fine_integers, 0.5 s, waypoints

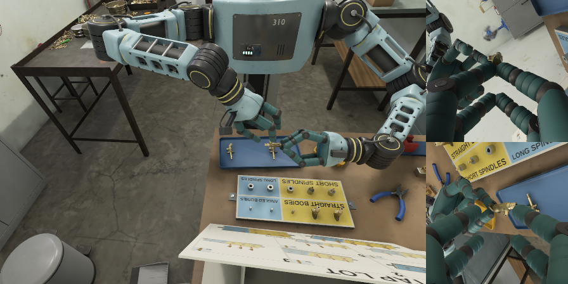R 435 1 157, 1 60 -80, -43 -72 -55, 30, tips 19 -23 131, 19 23 131, -19 23 131, -19 -23 131. L 451 55 122, -1 -100 0, 56 -1 -83, 0, tips 19 7 131, 19 -8 131, -19 -7 130, -19 4 130. Base. Camera 845 -66 567, -67 -11 -74, -10 99 -6
43453,63,15716,-24393,5555,1794,2989,1850,-2301,13086,1857,2308,13102,-1857,2289,13098,-1857,-2276,13087,45115,5490,12235,5859,18787,-18931,0,1876,673,13076,1857,-802,13131,-1857,-677,13031,-1857,432,13046,0,0,0

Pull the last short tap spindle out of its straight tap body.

43322,-1298,15693,-23742,-10952,-3251,2999,1850,-2306,13082,1857,2319,13096,-1857,2295,13092,-1857,-2282,13082,43984,5476,13130,11052,13695,-13765,0,1874,-256,12644,1857,829,12345,-1857,642,12409,-1857,-770,12415,-2,-5,-3
